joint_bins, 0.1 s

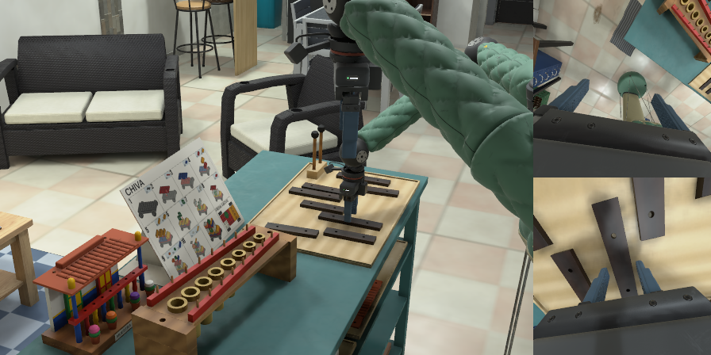R joints 78 88 -110 115 74 -61 51, 517 -591 39, 0 0 -100, -34 -94 0, 48. L joints 119 62 -85 117 -63 110 -120, 589 316 636, 0 0 -100, 0 -100 0, 110. Torso joints 791. Base. Camera 644 1303 1003, 6 -91 -41, -100 -7 0

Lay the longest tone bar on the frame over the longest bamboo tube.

127 127 128 127 127 130 128 111 128 128 128 128 128 128 128 255 128 128 128 128
